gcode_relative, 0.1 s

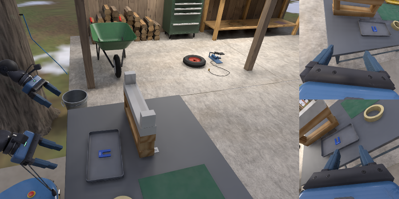R 391 -219 976, 79 -7 -61, -26 -93 -24, 58. L 364 130 988, 71 -31 -63, -34 -94 7, 94. Base. Camera 546 -767 1578, 25 77 -58, 96 -28 4

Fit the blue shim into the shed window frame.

T1 G91 G1 X21.3 Y8.6 Z-5.1 A-2.1 B1.5 C1.6 S58.0
